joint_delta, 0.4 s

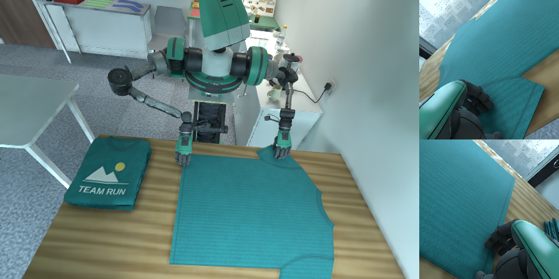R joints 92 51 -108 127 -147 72 -88, 444 -110 15, 1 0 -100, 100 0 1, 40, tips 15 19 124, 21 74 125, 4 74 125, -12 75 122, -28 77 109. L joints -46 52 38 136 46 -55 22, 356 371 16, 1 0 -100, -100 0 -1, 40, tips 15 -19 124, 21 -74 125, 4 -74 125, -12 -75 122, -28 -77 109. Torso joints 223. Base. Camera 992 -67 829, -64 6 -76, -2 99 10

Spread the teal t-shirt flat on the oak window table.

R500499499500505501498501t501500501i500500500m500501501r500500500l500500500 L500500499499501499499500t500500500i500500500m499500500r500500500l500500500 T499 B500500500
